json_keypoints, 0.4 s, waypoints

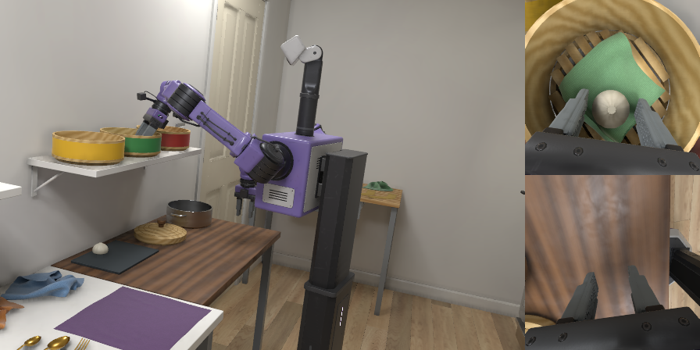R 379 -255 906, 0 0 -100, -99 -17 0, 44. L 588 202 1215, 29 40 -87, 82 -58 1, 66. Base. Camera -567 1549 1457, 43 -88 -18, -88 -45 11
{"right": {"points": [379.4, -254.9, 1026.1, 410.6, -250.0, 905.9, 347.4, -261.0, 906.2]}, "left": {"points": [553.7, 153.5, 1319.7, 623.8, 176.9, 1215.7, 553.2, 226.7, 1215.2]}, "base": [0.0, 0.0, 0.000]}

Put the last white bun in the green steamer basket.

{"right": {"points": [379.6, -254.8, 1026.2, 410.7, -249.9, 906.1, 347.6, -260.8, 906.3]}, "left": {"points": [534.9, 134.9, 1374.4, 604.5, 158.0, 1270.1, 534.2, 208.1, 1269.9]}}
